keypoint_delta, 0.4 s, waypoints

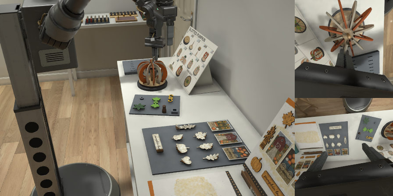R 55 341 1092, 0 100 0, -29 0 96, 110. L 31 635 1639, 0 100 0, -92 0 39, 3. Base. Camera 783, -1 48 88, 100 2 0

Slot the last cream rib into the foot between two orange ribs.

R500500500 L500507500505500498496500501 B500500500
